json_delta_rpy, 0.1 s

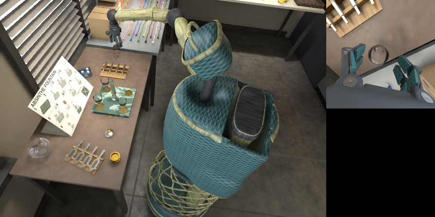R 876 -591 889, 0 1 -100, 87 -49 0, 85. Base. Camera 34 593 1869, 19 -59 -78, -92 -39 7

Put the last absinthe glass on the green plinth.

{"arm": {"position": {"x": -1.2, "y": 1.9, "z": -2.9}}}
